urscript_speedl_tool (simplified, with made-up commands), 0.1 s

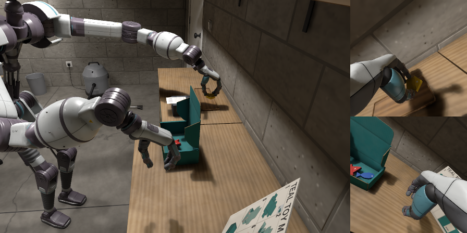R -49 539 606, 1 100 -2, 100 -1 8, 35, tips 22 30 153, 30 86 154, 5 85 154. L 215 613 1303, 0 100 0, -100 0 -9, 33, tips 21 -31 153, 30 -88 155, 6 -81 154. Base. Camera 1568, 1 51 86, 100 -1 0

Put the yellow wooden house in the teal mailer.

right: speedl(in_tool([0.000, 0.000, 0.000, 0.00, 0.00, 0.00]), a=5)
right: rq_move(180)
right: set_thumb([0.000, 0.000, 0.000])
right: set_index([0.000, 0.000, 0.000])
right: set_middle([0.000, 0.000, 0.000])
left: speedl(in_tool([-0.001, 0.006, -0.007, 0.00, 0.00, 0.00]), a=5)
left: rq_move(216)
left: set_thumb([0.000, 0.000, 0.000])
left: set_index([0.000, 0.000, 0.000])
left: set_middle([0.000, 0.000, 0.000])
set_base([0.000, 0.000, 0.00])
